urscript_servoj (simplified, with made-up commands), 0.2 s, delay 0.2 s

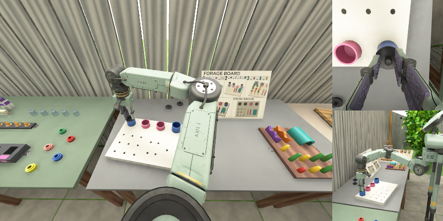R joints 26 105 -89 98 -75 89 -98, 699 208 93, 0 0 -100, 18 98 0, 26. Torso joints 618. Base. Head 0 42. Camera 239 0 554, 74 0 -67, 0 -100 0
servoj([0.4609, 1.8400, -1.5456, 1.7054, -1.3006, 1.5578, -1.7163])
rq_move(199)
set_torso([0.618])
set_base([0.000, 0.000, 0.0000])
set_head([0.0003, 0.7408])

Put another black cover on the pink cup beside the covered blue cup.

servoj([0.4616, 1.8562, -1.5277, 1.6937, -1.2831, 1.5758, -1.7233])
set_head([0.0025, 0.7407])
